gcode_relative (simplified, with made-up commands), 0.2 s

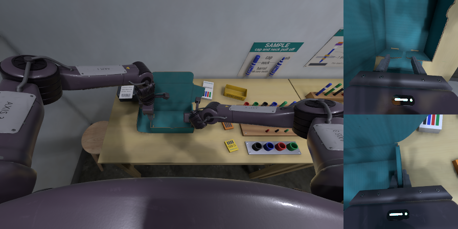R 541 -115 832, 58 0 -82, 0 -100 0, 9. L 532 111 883, 7 0 -100, -100 1 -7, 59. Base. Head 0 58. Camera 120 0 1526, 53 0 -85, 0 -100 0

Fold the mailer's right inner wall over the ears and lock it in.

T1 G91 G1 X0.4 Y0.2 Z-6.8 A0.1 B-0.2 C0.3 S7.2
T2 G91 G1 X0.0 Y0.0 Z0.0 A0.0 B0.0 C0.0 S60.8
M100 (base) 0.0 -0.2 0.0
